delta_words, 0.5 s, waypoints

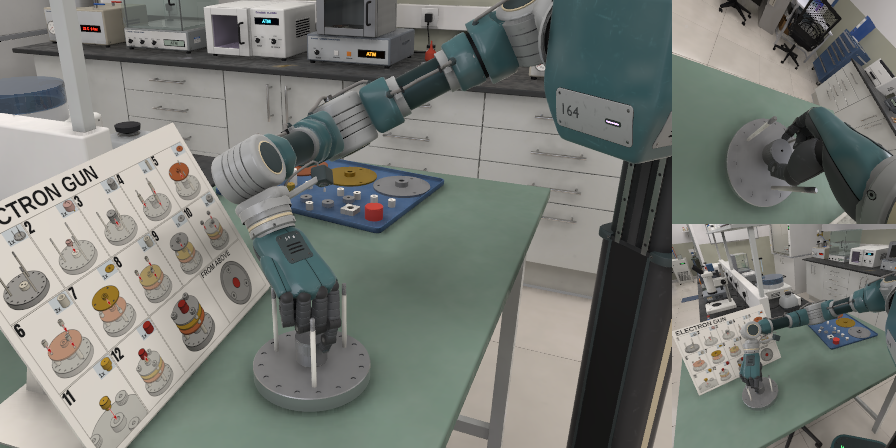R -34 459 685, 1 100 -1, 62 -1 -79, 24, tips 18 20 124, 14 73 125, 7 45 69, -10 42 62, -21 41 56. Base. Camera 523, 0 41 91, 100 1 0

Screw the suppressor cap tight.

R right 0 tipaway 0 close 9t477508500i522494500m500500499r500500500l500500500 B500500500
